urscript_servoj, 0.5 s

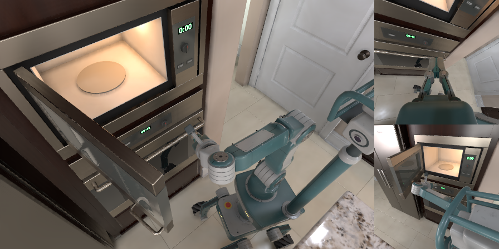R joints -17 -5 87 112 -104 59, 382 -77 1382, 9 -92 -39, -86 -26 43, 0. Base. Camera 535 357 2029, -18 -58 -79, -95 30 -1
servoj([-0.2968, -0.0787, 1.5105, 1.9489, -1.8087, 1.0353])
rq_move(255)
set_base([0.000, 0.000, 0.0000])

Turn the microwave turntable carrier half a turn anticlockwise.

servoj([0.0756, -0.1742, 1.6110, 1.9369, -1.5874, 1.2302])
set_base([0.000, 0.000, -0.0003])
